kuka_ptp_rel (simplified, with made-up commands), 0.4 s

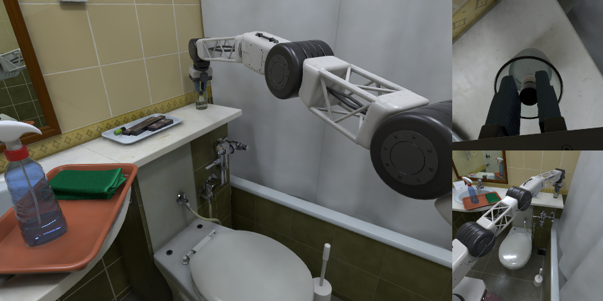R joints -64 70 -1 25 0 68 0, 612 1193 941, 13 27 -95, 90 -44 0, 19. Camera -345 309 1240, 71 55 -44, 60 -80 -4

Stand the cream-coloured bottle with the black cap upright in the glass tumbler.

PTP_REL {A1 0.00, A2 -0.27, A3 0.58, A4 0.70, A5 0.00, A6 -1.01, A7 0.00}
GRIP(14.5)
